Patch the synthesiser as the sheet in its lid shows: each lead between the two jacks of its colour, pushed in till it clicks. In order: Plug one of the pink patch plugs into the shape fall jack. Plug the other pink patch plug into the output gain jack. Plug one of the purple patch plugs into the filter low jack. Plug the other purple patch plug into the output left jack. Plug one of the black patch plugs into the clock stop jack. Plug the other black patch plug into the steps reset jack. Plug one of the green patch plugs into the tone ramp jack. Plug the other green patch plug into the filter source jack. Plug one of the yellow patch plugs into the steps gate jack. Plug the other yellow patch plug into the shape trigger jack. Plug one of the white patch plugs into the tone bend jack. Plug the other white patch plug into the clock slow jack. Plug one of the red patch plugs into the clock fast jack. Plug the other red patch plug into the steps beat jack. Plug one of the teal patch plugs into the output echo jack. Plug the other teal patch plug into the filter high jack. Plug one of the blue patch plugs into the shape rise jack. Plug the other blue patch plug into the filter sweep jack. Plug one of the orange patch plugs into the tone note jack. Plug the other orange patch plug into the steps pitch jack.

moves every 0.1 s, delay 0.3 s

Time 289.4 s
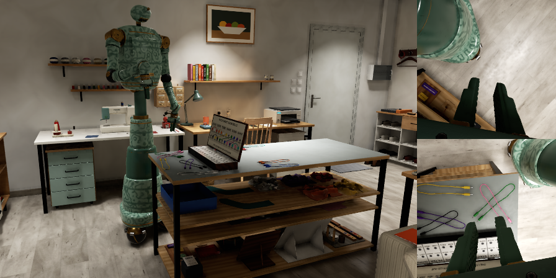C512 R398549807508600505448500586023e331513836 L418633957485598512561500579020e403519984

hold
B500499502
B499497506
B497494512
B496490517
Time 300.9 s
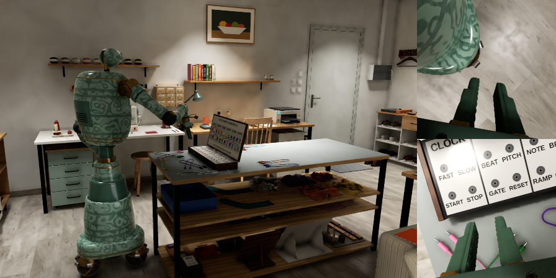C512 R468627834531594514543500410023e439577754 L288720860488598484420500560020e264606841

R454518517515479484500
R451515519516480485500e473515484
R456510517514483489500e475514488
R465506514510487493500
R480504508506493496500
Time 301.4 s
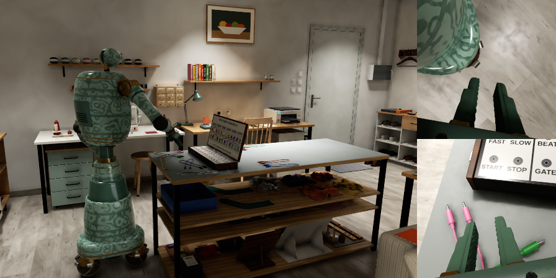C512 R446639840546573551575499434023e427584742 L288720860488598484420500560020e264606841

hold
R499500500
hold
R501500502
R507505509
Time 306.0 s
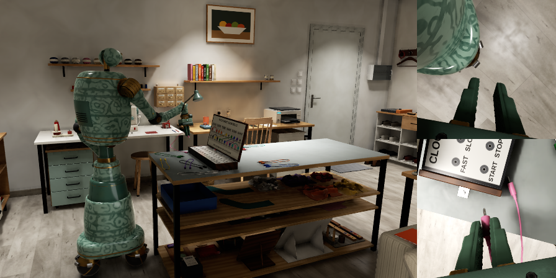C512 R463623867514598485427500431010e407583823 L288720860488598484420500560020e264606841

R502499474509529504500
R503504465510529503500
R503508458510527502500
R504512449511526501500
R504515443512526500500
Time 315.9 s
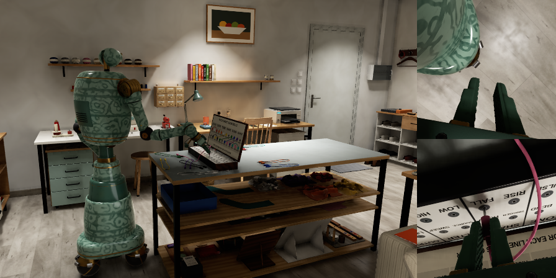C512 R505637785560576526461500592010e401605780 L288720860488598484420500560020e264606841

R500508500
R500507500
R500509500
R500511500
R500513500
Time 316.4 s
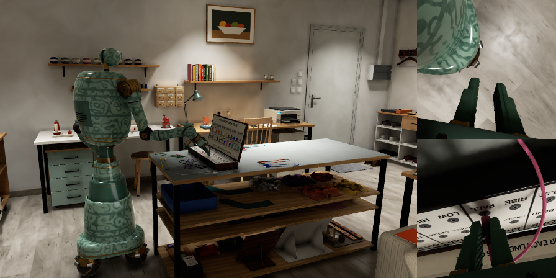C512 R505639785560575526461500592010e400605779 L288720860488598484420500560020e264606841

R500513500
R500513499
R500515499
R502502500500500501500
R501502500499500502500
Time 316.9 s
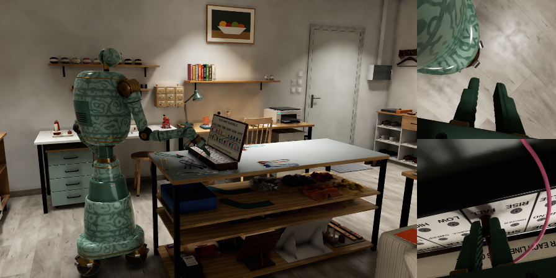C512 R505640785561574526461500592010e400605778 L287720860488598484420500560020e264606842

hold
hold
hold
hold
R501500500
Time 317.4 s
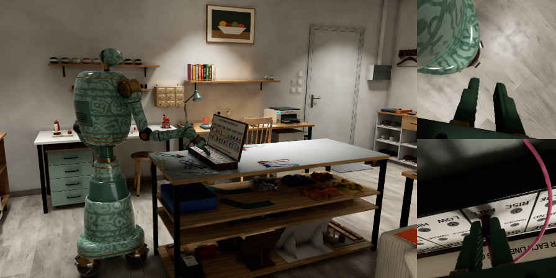C512 R505640785561575526461500592010e400606779 L288720860488598484420500560020e264606841

hold
hold
hold
R500500500
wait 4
R500500500500500500510
hold
hold
hold
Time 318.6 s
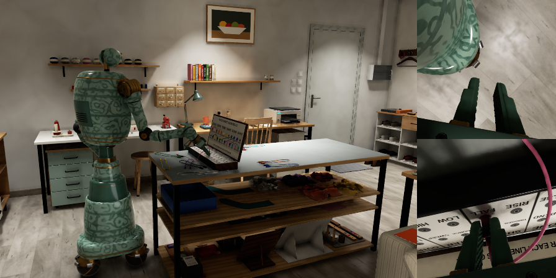C512 R505640785561575526461500592010e400606779 L288720860488598484420500560020e264606841

R497496498500500501500
R491489496500500502500
R484478494499502503500
R480467493498505505503
R485466497497510510500
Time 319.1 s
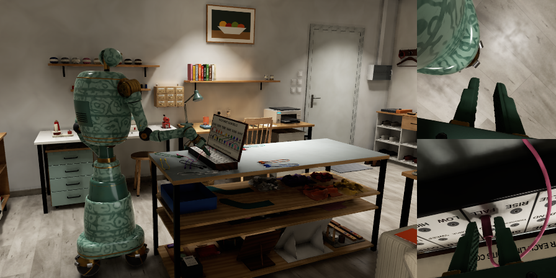C512 R504639785560576526461500592020e399606779 L288720860488598484420500560020e264606841

R497472502496516516500
R506479507496519519500
R509483509496520520500
R507484511497520521500
R503487513499520521500
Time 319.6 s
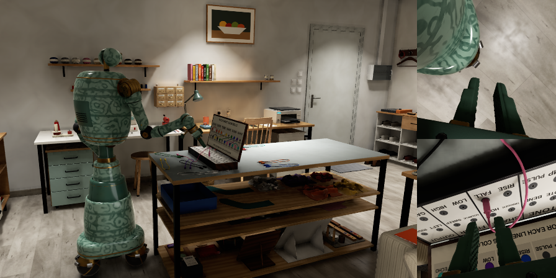C512 R498624783548587512478499598024e407601793 L288720860488598484420500560020e264606841

R499491516501520520500
R495495519502520519500
R491499520504521519500
R486503522506521519500
R479508523507520518500
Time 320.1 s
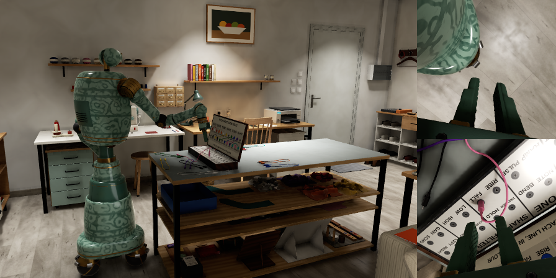C512 R499618791513599499517499599023e426581809 L288720860488598484420500560020e264606841

R472512522509519518500
R467515521511518518500
R463517521513518518500
R460519521514517518500
R458520520515517517500
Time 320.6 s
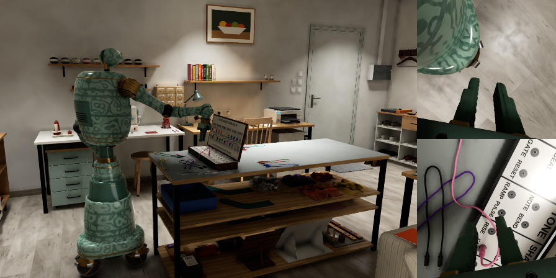C512 R488622803479597514553500585023e430569817 L288720860488598484420500560020e264606841

R456521519516517515500
R455522518517517514500
R459521516515514512500e493507502
R467517512512511509500
R479511507508507506500
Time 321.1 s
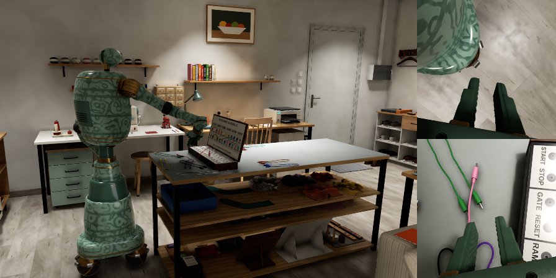C512 R465634814460577549578499563023e428567822 L288720860488598484420500560020e264606841

R491504502504503502500
hold
R501499499500500500500
R501499500
R498503506500501500494
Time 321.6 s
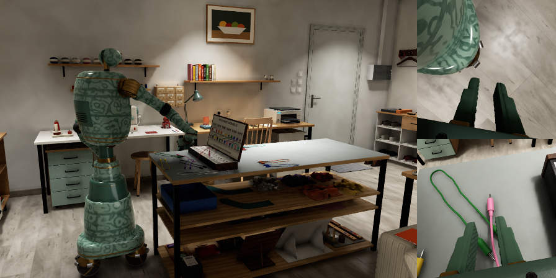C512 R452640818460563567586500551023e426569822 L288720860488598484420500560020e264606841

R494508516500504500500
R491513524500507500500
R489517528500508500500
R490519524500506500500
R494520515500504500500
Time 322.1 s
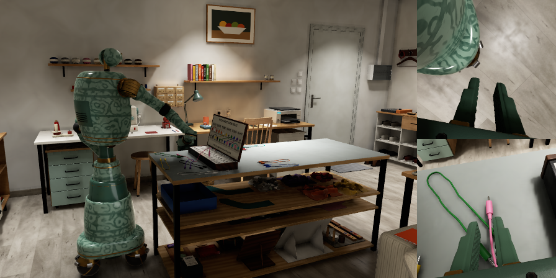C512 R451642823463563568588500547017e422571825 L288720860488598484420500560020e264606841

R497518508
R498512504
R499507502500500499482
hold
hold
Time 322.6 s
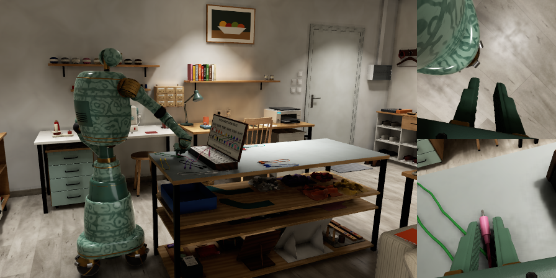C512 R447653832468563571592501540017e415576825 L288720860488598484420500560020e264606841

R500501500
hold
R499500500
hold
hold
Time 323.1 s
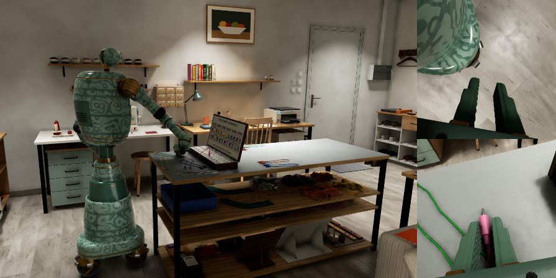C512 R447653833469563571592500540011e415576825 L288720860488598484420500560020e264606841

hold
R500491496498499500500
R502480489496497499500
R507474474490491495500
R510473459485486492500
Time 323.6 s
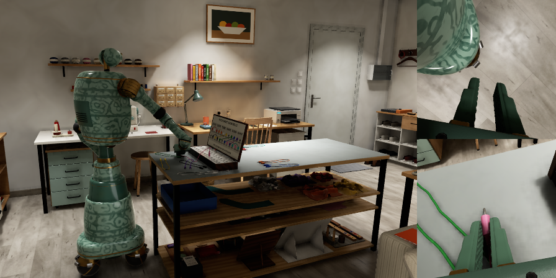C512 R447652832469564570591500540010e415575826 L288720860488598484420500560020e264606841

R513476449482484490500
R514481445481483488500
R514485444481482486500
R514487444482482485500e488524488
R514488443484481484500
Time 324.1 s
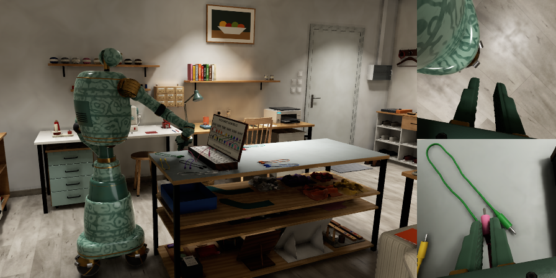C512 R453639810467585542579500561010e415572828 L288720860488598484420500560020e264606841

R515489443485481483500
R516489442487481482500
R517488442489480482500
R518487442491479482500e495528462
R521487444492478482500e498526457
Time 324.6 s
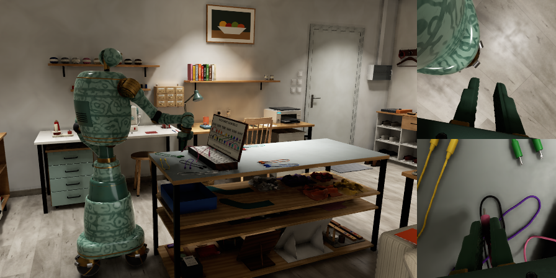C512 R462632779489599507553500585011e410586818 L288720860488598484420500560020e264606841

R528488453494478483500e501521457
R535490466496478483500
R544492481498478482500
R551494492499478481500
R557496502501478481500
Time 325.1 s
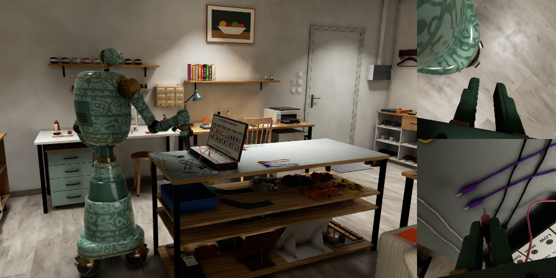C512 R476625753522597497514500599011e411598796 L288720860488598484420500560020e264606841

R560500509503478481500
R558508511505479482500
R551517511505481484500
R533522507504488489500
R515522503502496494500
